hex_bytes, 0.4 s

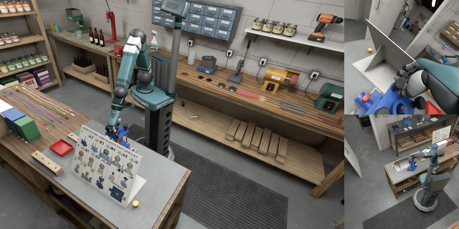R -252 772 782, 11 99 -5, -41 0 -91, 2, tips 0 35 124, 30 59 125, 7 44 69. Base. Camera 1008, 6 61 79, 100 -9 0

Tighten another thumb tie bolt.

800800800800800800FFF84E7F07F67CD80E7FA800800800800800800
